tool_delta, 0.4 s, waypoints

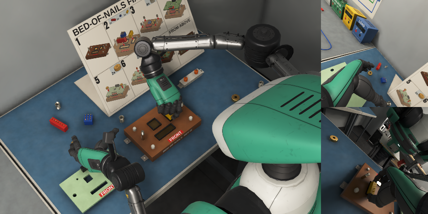R 8 1108 824, -6 99 -10, 67 -4 -74, 19, tips 15 22 124, 16 69 125, 6 45 63, -10 43 56, -22 41 51. L -196 1043 694, 0 40 92, 97 -22 10, 96, tips 15 12 123, 21 -106 124, 4 -106 125, -13 -107 122, -28 -104 102. Camera 1156, -1 80 61, 100 1 0

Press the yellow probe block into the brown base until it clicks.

R502498516499501500485t503529491i503472490m500500500r500500500l500500500 L500499502500500500500
